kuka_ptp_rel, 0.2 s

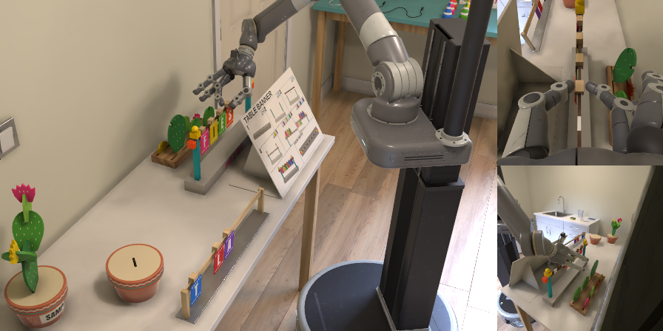R joints 76 54 31 87 1 78 -55, 522 -325 1010, 39 66 -64, 85 -53 -3, 18, tips 0 -22 175, 30 112 167, 0 20 178, -30 114 166. Torso joints 840. Base. Camera 663 1531 2001, -9 -82 -56, -99 11 1

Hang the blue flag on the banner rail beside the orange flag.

GRIP(20.2)
SET_thumb({thumb_x 0.0, thumb_y -1.4, thumb_z 0.5})
SET_index({index_x 0.0, index_y 6.5, index_z -4.9})
SET_middle({middle_x 0.0, middle_y 0.9, middle_z 0.0})
SET_ring({ring_x 0.0, ring_y 4.7, ring_z -4.4})
